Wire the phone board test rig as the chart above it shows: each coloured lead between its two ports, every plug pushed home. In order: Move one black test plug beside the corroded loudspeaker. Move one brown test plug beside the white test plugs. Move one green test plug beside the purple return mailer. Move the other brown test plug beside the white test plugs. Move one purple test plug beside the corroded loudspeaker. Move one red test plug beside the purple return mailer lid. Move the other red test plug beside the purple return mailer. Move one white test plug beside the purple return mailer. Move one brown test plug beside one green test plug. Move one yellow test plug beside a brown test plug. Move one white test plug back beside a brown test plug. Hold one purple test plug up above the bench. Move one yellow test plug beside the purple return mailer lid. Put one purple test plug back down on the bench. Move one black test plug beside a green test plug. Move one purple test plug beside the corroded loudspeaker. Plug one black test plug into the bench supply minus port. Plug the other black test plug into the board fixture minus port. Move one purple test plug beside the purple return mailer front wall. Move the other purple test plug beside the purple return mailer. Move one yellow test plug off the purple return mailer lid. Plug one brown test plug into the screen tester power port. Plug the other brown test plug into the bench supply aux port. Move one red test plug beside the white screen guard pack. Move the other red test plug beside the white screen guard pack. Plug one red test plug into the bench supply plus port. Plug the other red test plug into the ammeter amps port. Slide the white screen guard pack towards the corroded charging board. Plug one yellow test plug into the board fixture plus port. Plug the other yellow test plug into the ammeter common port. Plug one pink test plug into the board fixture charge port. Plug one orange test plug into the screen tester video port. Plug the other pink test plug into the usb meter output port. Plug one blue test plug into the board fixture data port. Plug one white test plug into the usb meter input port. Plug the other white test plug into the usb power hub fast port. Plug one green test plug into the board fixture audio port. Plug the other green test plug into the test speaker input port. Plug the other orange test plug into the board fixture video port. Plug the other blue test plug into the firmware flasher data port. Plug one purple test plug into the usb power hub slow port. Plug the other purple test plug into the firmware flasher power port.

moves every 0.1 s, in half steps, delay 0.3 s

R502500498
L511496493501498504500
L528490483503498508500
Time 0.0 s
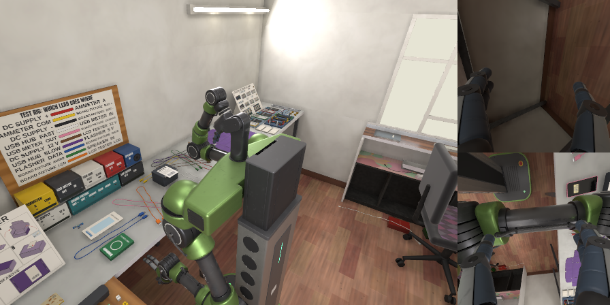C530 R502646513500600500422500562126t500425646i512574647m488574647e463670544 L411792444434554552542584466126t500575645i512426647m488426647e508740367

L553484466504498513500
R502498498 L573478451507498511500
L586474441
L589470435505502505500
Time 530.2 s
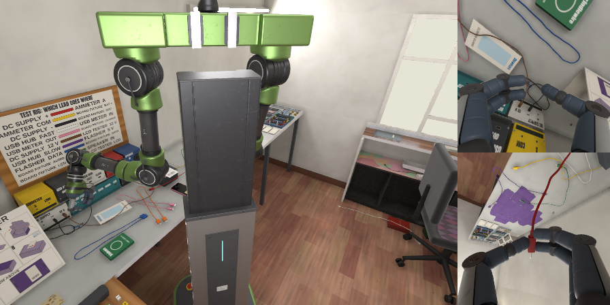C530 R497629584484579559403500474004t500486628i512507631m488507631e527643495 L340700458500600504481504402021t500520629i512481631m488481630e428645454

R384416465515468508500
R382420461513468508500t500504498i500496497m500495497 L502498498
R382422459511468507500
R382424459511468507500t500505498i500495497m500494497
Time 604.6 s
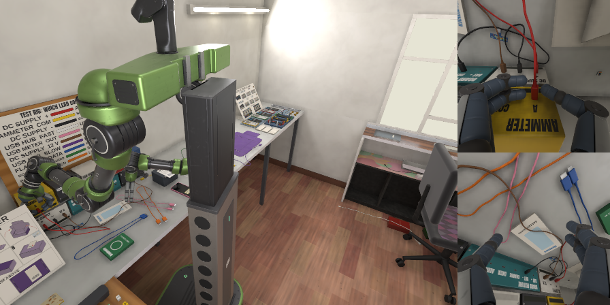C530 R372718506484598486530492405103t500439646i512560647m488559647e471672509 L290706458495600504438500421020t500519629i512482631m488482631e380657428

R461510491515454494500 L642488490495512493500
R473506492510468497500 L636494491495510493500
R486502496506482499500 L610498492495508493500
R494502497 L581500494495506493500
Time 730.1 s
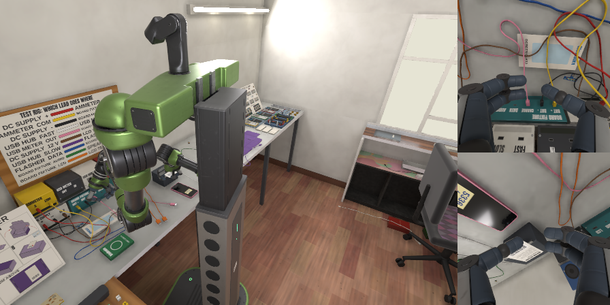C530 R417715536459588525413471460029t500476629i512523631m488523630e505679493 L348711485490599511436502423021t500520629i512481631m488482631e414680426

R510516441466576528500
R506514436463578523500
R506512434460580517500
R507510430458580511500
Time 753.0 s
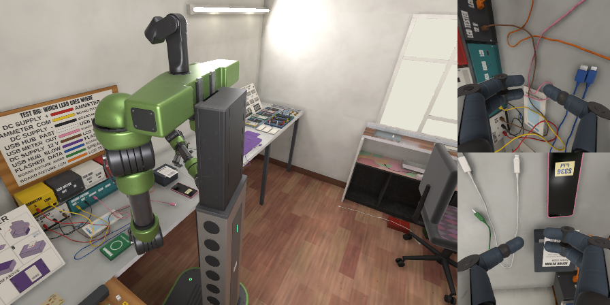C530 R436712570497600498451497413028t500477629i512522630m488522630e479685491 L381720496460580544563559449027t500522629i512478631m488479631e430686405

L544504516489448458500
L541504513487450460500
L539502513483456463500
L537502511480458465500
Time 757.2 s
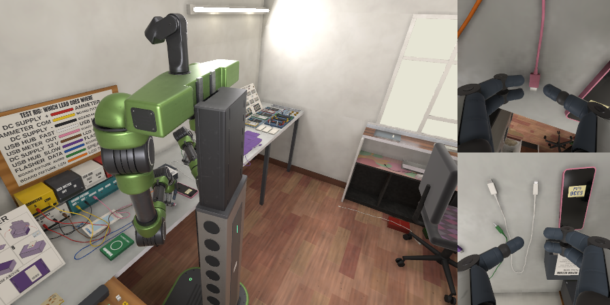C530 R447711571500600500451500413028t500477629i512522630m488522630e480684486 L426739512502600495525504597027t500522629i512478631m488479631e432685411

L501514496
hold
Lt500503503
hold
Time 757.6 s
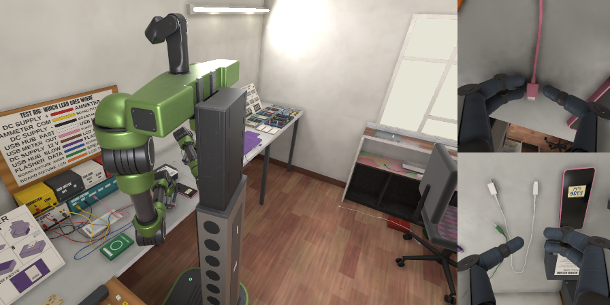C530 R447711571500600500451500413028t500477629i512522630m488522630e480684486 L426743512502600496525503597025t500521628i512478631m488479631e432685412

Lt500504504
Lt500498503i500505500m500505500
Lt500498502
Lt500497502i500505500m500505500
Lt500497502i500505500m500505500
Li500505500m500505500
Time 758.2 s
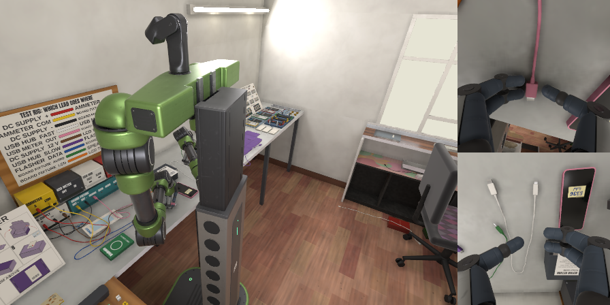C530 R447711571500600500451500413028t500477629i512522630m488522630e480684486 L426743513502600497525502597022t500520628i512480631m488480631e432685412

Lt500497502i500505500m500505500
Lt500502502i500501500m500501500
Lt500499500i500501499m500502498
Lt500495498i500504498m500504497
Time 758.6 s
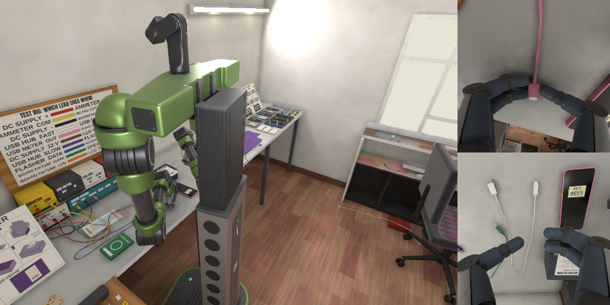C530 R447711571500600500451500413028t500477629i512522630m488522630e480684486 L426743513502600497525502597014t500517628i512486631m488486631e432685412

Lt500493497i500505497m500506496
Lm500505497
hold
Lm500505498
hold
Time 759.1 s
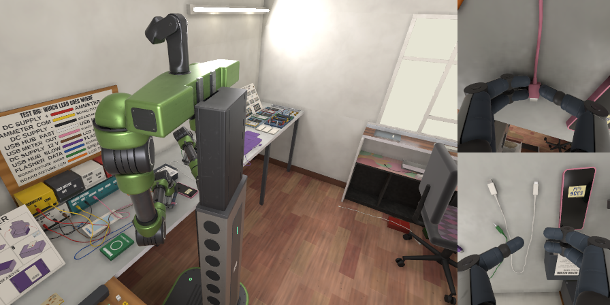C530 R447711571500600500451500413028t500477629i512522630m488522630e480684486 L426743513502600497525503597012t500516627i512487630m488487630e432685412

hold
Lt500497499i500502499m500503499
Lt500499500i500501500m500501500
Lt500502500i500499500m500498500
Lt500503500i500497500m500497500
Lt500504500i500495500m500496500
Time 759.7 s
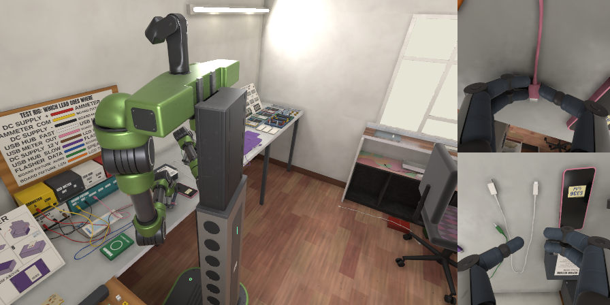C530 R447711571500600500451500413028t500477629i512522630m488522630e480684486 L426744512501600496525503597012t500516626i512487629m488487630e432685412

Lt500504501
Lt500504502m500496501
Li500496502m500496502
L501504496t500505503m500496502
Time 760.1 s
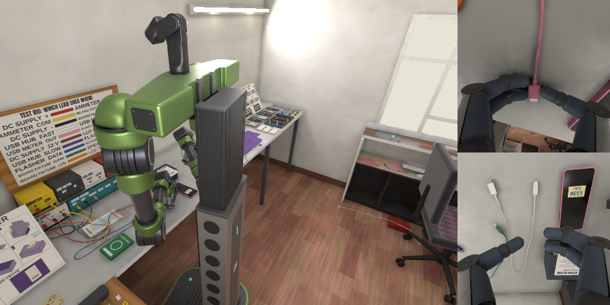C530 R447711571500600500451500413028t500477629i512522630m488522630e480684486 L426744512502600496525503597016t500517625i512485628m488485629e432685412

L501498496m500496502
L501496496t500505503i500497502m500496502
L502496496t500505503i500497502
Li500499501
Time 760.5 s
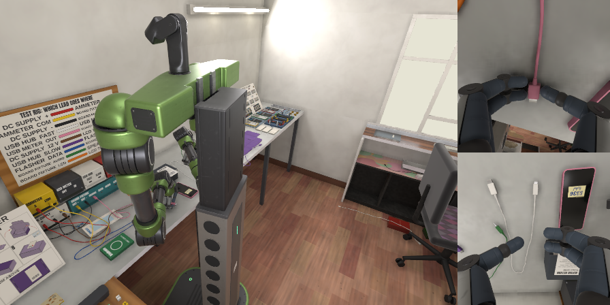C530 R447711571500600500451500413028t500477629i512522630m488522630e480684486 L425744512502600496525504597018t500518625i512483629m488483629e432685412

Li500501500m500501500
L500500498m500502499
L498500498500498500500
L498504500t500501501i500501499
L498508500
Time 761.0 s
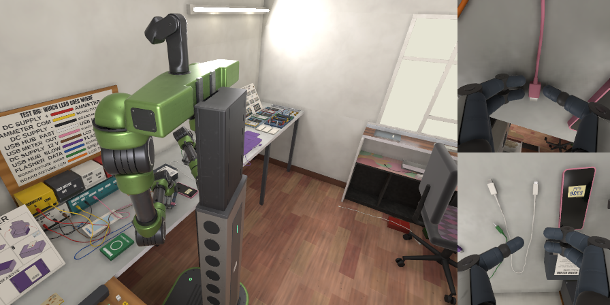C530 R447711571500600500451500413028t500477629i512522630m488522630e480684486 L426743512502600496525504597024t500522627i512481630m488481631e432685412

L500512498t500500501
Lt500500501
L499510496
hold
hold
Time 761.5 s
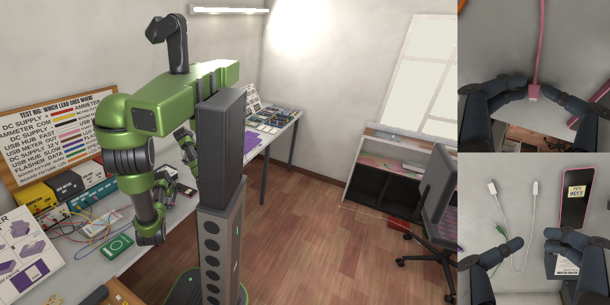C530 R447711571500600500451500413028t500477629i512522630m488522630e480684486 L425743512502600496525503597023t500521627i512482630m488482630e432685412

Lt500499503i500504501m500504500
hold
Lm500504501
Lt500498503i500504501m500504501
Lt500498502i500505500m500504500
Lt500498502i500505500m500505500
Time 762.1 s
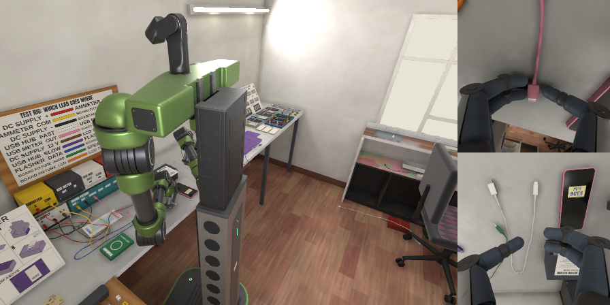C530 R447711571500600500451500413028t500477629i512522630m488522630e480684486 L425743513502600497525503597018t500519627i512484630m488484630e432685412

Lt500502502i500501500m500501500
Lt500499500i500501499m500502499
Lt500496498i500503497m500504497
Lt500493497i500505497m500506496
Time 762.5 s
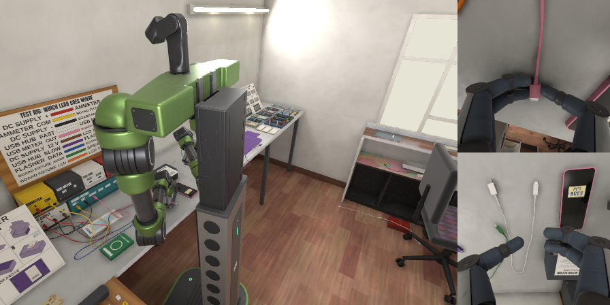C530 R447711571500600500451500413028t500477629i512522630m488522630e480684486 L425743513502600497525502597013t500518628i512488631m488487631e432685412

hold
Lt500494499m500505498
hold
hold
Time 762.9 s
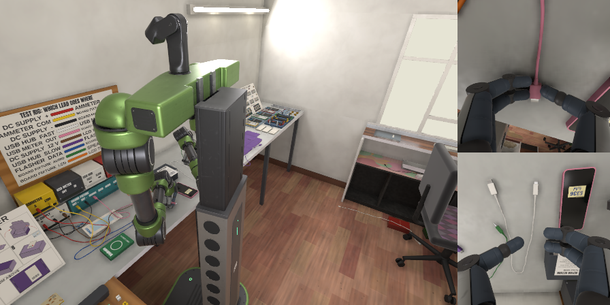C530 R447711571500600500451500413028t500477629i512522630m488522630e480684486 L425744513502600497525503597012t500517626i512489630m488488630e432685412

L499502494
L499494494
L501486494
L501476496
L502468498
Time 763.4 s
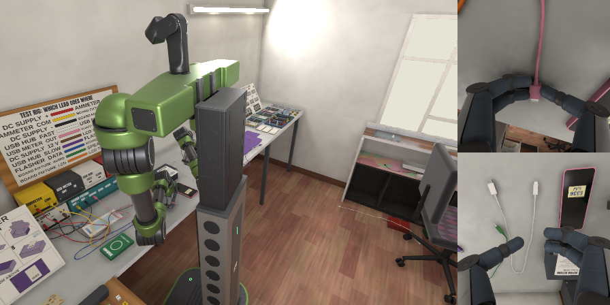C530 R447711571500600500451500413028t500477629i512522630m488522630e480684486 L425743512502600496524503597012t500517627i512488630m488488630e432685412

L502462498i500506497m500506497
L502444498
L500426498
L500410498
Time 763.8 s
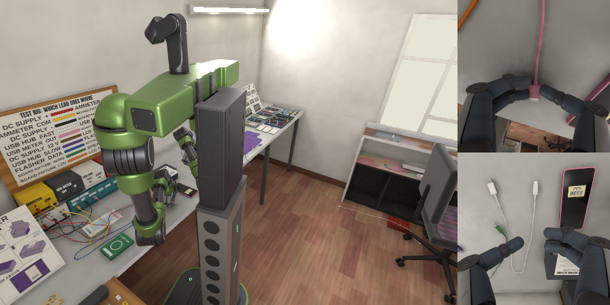C530 R447711571500600500451500413028t500477629i512522630m488522630e480684486 L425741512502600496524504597012t500517628i512488630m488488631e432685412

L500404498
L500414498
L500432498
L498460498
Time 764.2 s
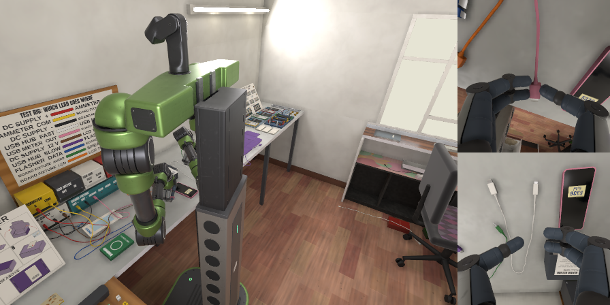C530 R447711571500600500451500413028t500477629i512522630m488522630e480684486 L425730512502600496524504597012t500517628i512488630m488488631e432685412

L492480499498502504500
L484492500499506508500
L476496501500510512500
L466498502500512516500
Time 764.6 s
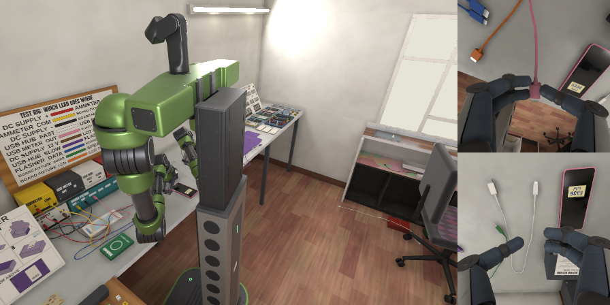C530 R447711571500600500451500413028t500477629i512522630m488522630e480684486 L425718512502600496524503597012t500517628i512488630m488488631e431684414

L455498502499516520500
L443496505501520524500
L433496505500524530500
L423492506500528534500
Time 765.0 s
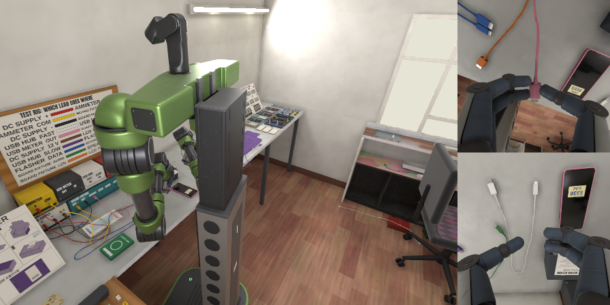C530 R447711571500600500451500413028t500477629i512522630m488522630e480684486 L421717512496600496528505596012t500517628i512488630m488488631e431684416

L416490507497530538500
L408484510495534542500
L402480512494538544500
L396476513492542547500
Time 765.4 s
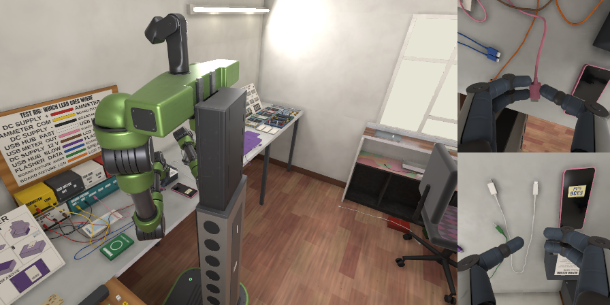C530 R447711571500600500451500413028t500477629i512522630m488522630e480684486 L411717513480598497539511592012t500517628i512488630m488488631e430684417

L392472512490546549500
L387466514485548551500
L387462514483552552500
L387458516481554552500
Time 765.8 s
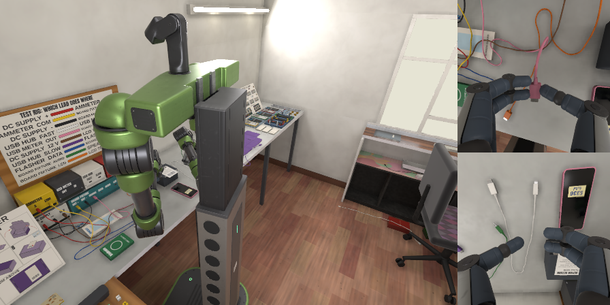C530 R447711571500600500451500413028t500477629i512522630m488522630e480684486 L394714516458591500553524581012t500517628i512488630m488488631e428683420

L387456516477558552500
L391454516473560551500
L395454517469562550500
L399454515465564550500
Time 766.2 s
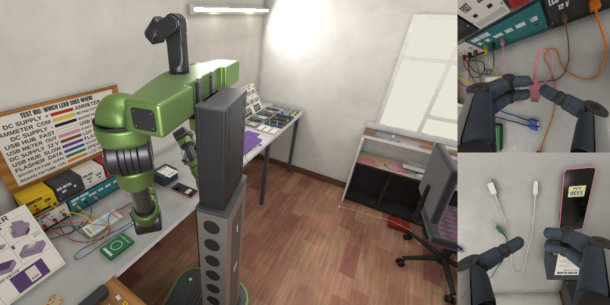C530 R447711571500600500451500413028t500477629i512522630m488522630e480684486 L375708519435576509563547562012t500517628i512488630m488488631e425682424

L403456514462566547500
L410460513458566545500
L416464509456566543500
L423472506453568538500
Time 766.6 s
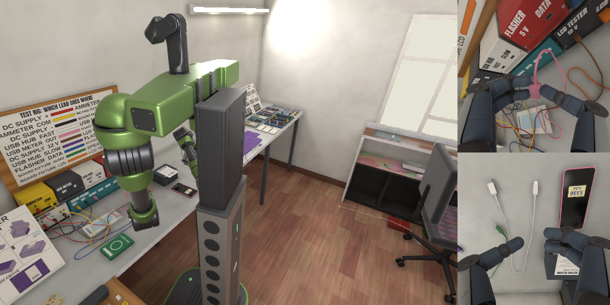C530 R447711571500600500451500413028t500477629i512522630m488522630e480684486 L357701522422558523562573530012t500517628i512488630m488488631e422681427

L429476501449568534500
L434484494446568529500
L439490488444568525500
L446498481445566521500
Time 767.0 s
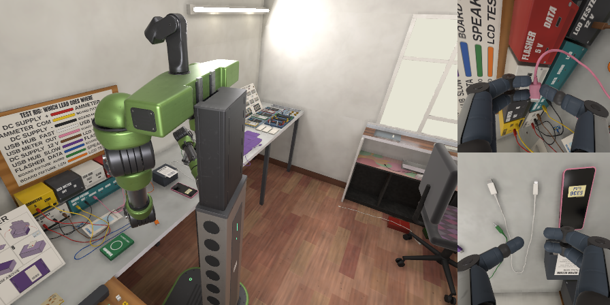C530 R447711571500600500451500413028t500477629i512522630m488522630e480684486 L343695524421546541546588489012t500517628i512488630m488488631e417679430

L451502474443564517500
L456506464442562511500
L459508456443562507500
L462512447443560503500
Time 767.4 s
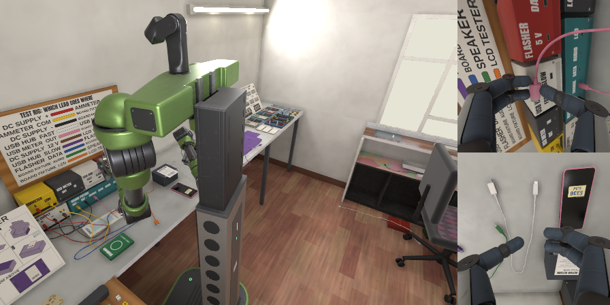C530 R447711571500600500451500413028t500477629i512522630m488522630e480684486 L333693524431548553524585454012t500517628i512488630m488488631e411676433

L467512441443556501500
L472512434446554497500
L477510430446550493500
L477508426449548489500t500494497
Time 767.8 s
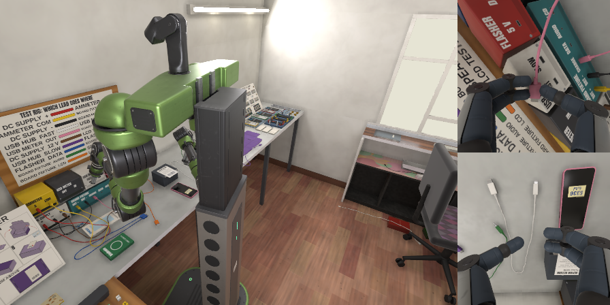C530 R447711571500600500451500413028t500477629i512522630m488522630e480684485 L325695518450564558493564423012t500517628i512488630m488488631e405674434

L481508425451544488500
L483504425455542486500
L487502426457538486500
L489498426462536485500
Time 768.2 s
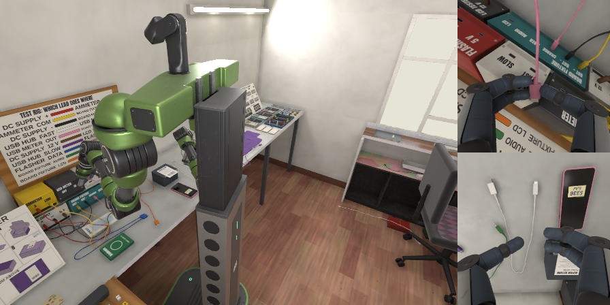C530 R447711571500600500451500413028t500477629i512522630m488522630e480684485 L321697507468582548470539413012t500517628i512488630m488488631e400672435

L491496428464532485500
L492494434470528484500
L494494439472526484500
L497492447475522487500
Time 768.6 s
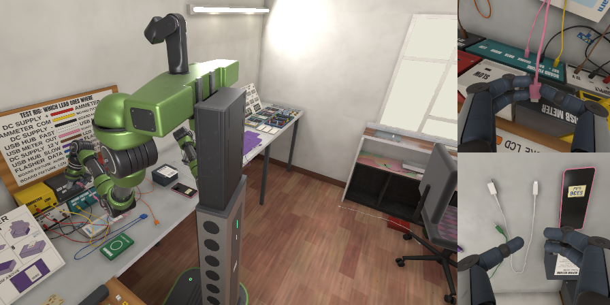C530 R447711571500600500451500413028t500477629i512522630m488522630e480684485 L319698495484593532453521414012t500517627i512488630m488488631e396670435

L498492453479518487500
L499492462483514490500
L498492467487512492500
L499494476489510495500
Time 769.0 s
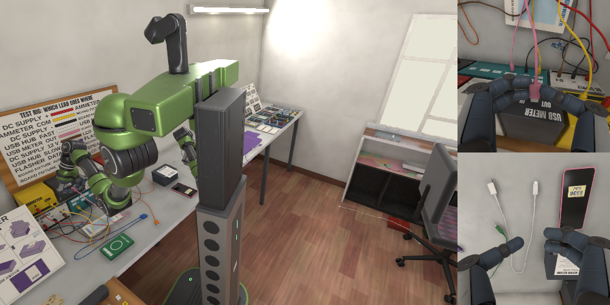C530 R447711571500600500451500413028t500477629i512522630m488522630e480684485 L318698484496598518441512420012t500517627i512488630m488488631e392668435

L500500484
L497518492
L492538501
L478552511
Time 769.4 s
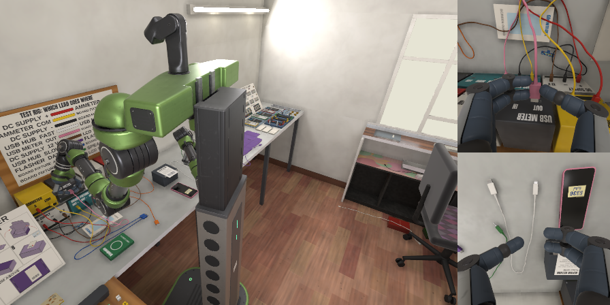C530 R447711571500600500451500413028t500477629i512522630m488522630e480684485 L318697479502600509436508424012t500517627i512488630m488488631e391667434

L465554522
L458546527500500500500
L460538525
L474524517
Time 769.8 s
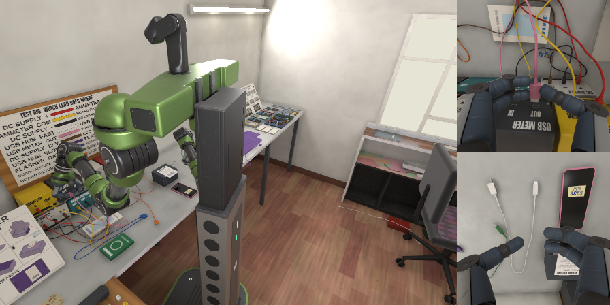C530 R447711571500600500451500413028t500477629i512522630m488522630e480684485 L316701479503600507435508424012t500517627i512488630m488488631e390667434

hold
hold
hold
hold
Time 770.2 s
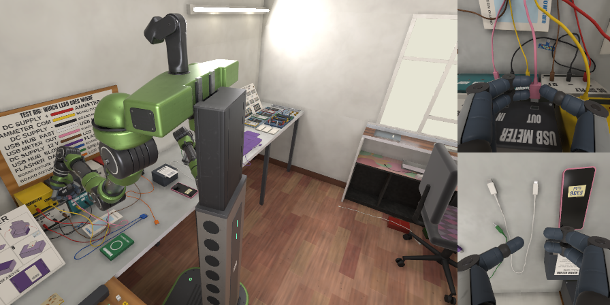C530 R447711571500600500451500413028t500477629i512522630m488522630e480684485 L310709483504600507435508424012t500517627i512488630m488488631e386663438

hold
hold
L500496500502498496500
L498494502503494494500
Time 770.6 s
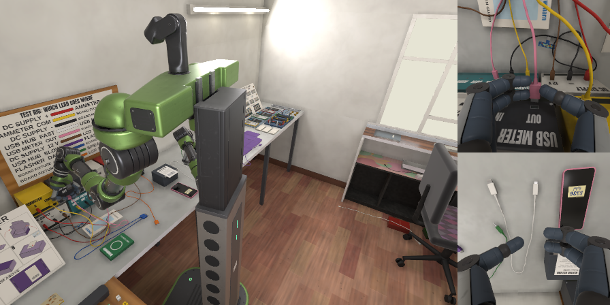C530 R447711571500600500451500413028t500477629i512522630m488522630e480684485 L309709483503600507435508424012t500517627i512488630m488488631e385662438

L494492503505492493500
L494494503505492493500
L494496503503494494500
L494496503
L494498503
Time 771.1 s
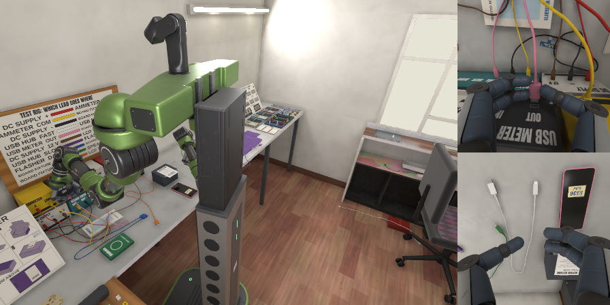C530 R447711571500600500451500413028t500477629i512522630m488522630e480684485 L309709484505599509437510423012t500517627i512488630m488488631e384661438

L491498505
hold
hold
hold
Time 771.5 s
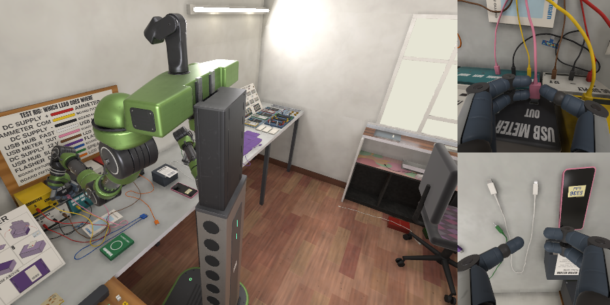C530 R447711571500600500451500413028t500477629i512522630m488522630e480684485 L308708485508599510439513421012t500517627i512488630m488488631e382659439

hold
hold
hold
hold
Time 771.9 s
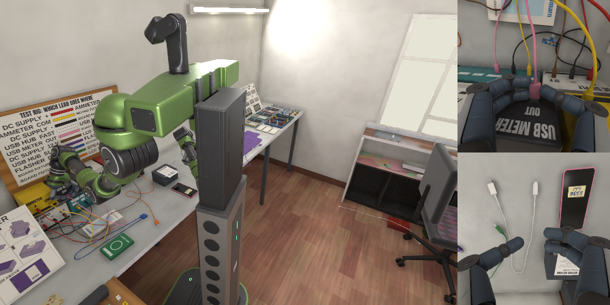C530 R447711571500600500451500413028t500477629i512522630m488522630e480684485 L307708485508599510440513421011t500517627i512488631m488488631e381658440

Lt500493497i500508496m500507497
L498498500502500498500
L498498500504500497500t500492496
L496496499509500493500m500507496
L494496501i500509495
Lt500493497m500508496
L494498503495500505500
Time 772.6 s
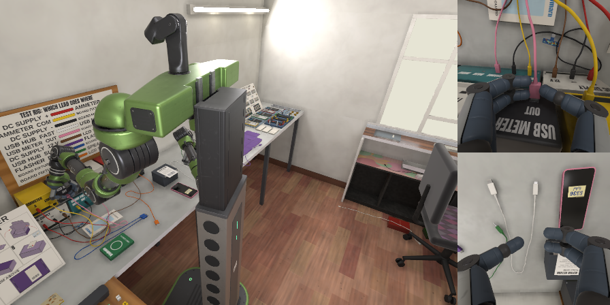C530 R447711571500600500451500413028t500477629i512522630m488522630e480684485 L307708485509599511440514421011t500516627i512488631m488488631e381658440

L494498503489500511500
L489498507491500509500
L487496506498500504500
L485496508502500500500
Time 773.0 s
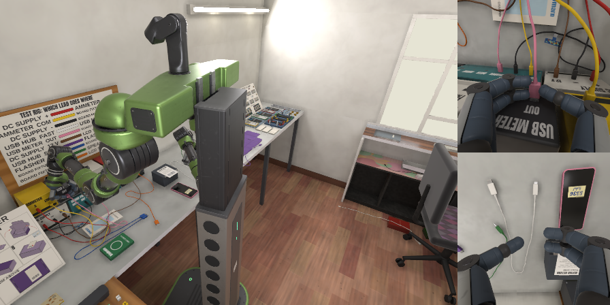C530 R447711571500600500451500413028t500477629i512522630m488522630e480684485 L307708485511599513440517422011t500516627i512488631m488488631e380657439

L483496508
hold
L487498506
hold
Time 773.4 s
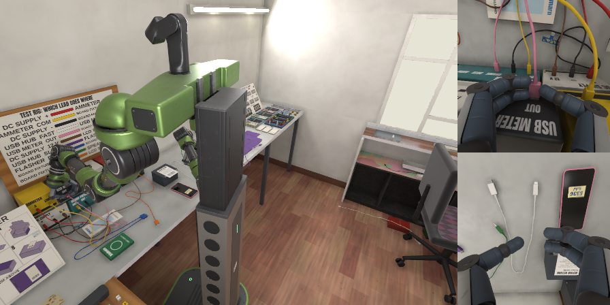C530 R447711571500600500451500413028t500477629i512522630m488522630e480684486 L306708486508599510440512421011t500516627i512488631m488488631e380656441

hold
L496498501
L500500498
hold
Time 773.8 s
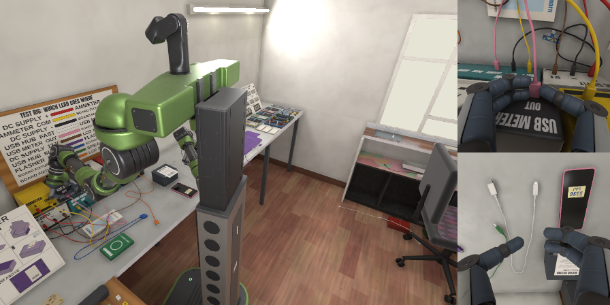C530 R447711571500600500451500413028t500477629i512522630m488522630e480684486 L305708486508599510439513422011t500516627i512488631m488488631e379655441

L500500498
hold
hold
hold
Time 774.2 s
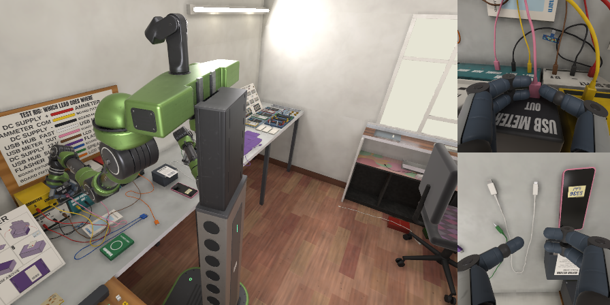C530 R447711571500600500451500413028t500477629i512522630m488522630e480684486 L305708486507599510439513421011t500516627i512488631m488488631e379656441

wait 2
Lt500496498i500504498m500504498
Lt500500499i500501500m500501500
Lt500502500i500499500m500499500
Lt500503500i500497500m500497500
Lt500504500i500496499m500496499
Lt500504500i500496499m500496499
Lt500501500i500496500m500496500
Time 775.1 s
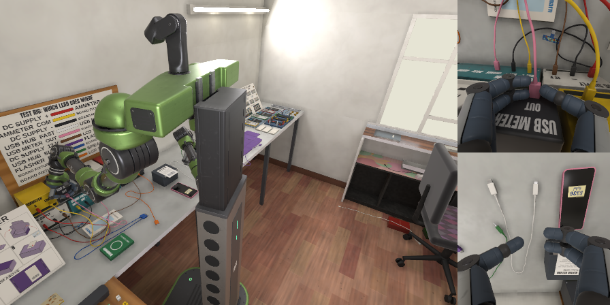C530 R447711571500600500451500413028t500477629i512522630m488522630e480684485 L305708486508599510440513421013t500517627i512487631m488487632e380656441

Lt500498500i500498500m500496500
hold
L502498498
Lm500498501
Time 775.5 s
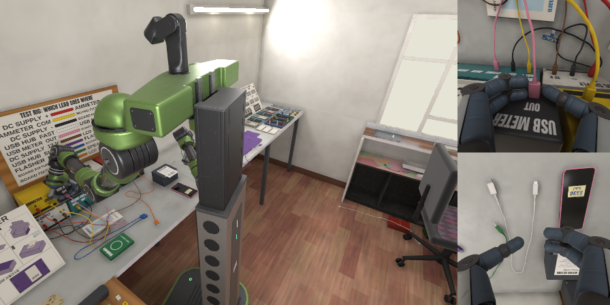C530 R447711571500600500451500413028t500477629i512522630m488522630e480684485 L305708486508599510439513421021t500521627i512483630m488484631e379656441

hold
L507496495m500499501
L511490491
L524476483
L538458475t500501501i500497500m500498499
